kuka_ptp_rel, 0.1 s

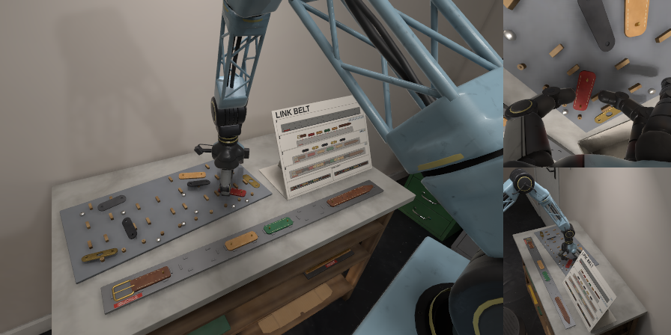R joints 4 51 -11 102 15 26 22, 719 -149 35, 3 -4 -100, 69 -72 5, 36, tips 0 -31 158, 30 124 157, 0 29 160, -30 123 159. Torso joints 550. Camera 161 298 633, 57 -57 -59, -67 -74 6

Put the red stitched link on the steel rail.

PTP_REL {A1 0.03, A2 0.19, A3 0.05, A4 -0.05, A5 0.03, A6 -0.15, A7 -0.01}
GRIP(36.4)
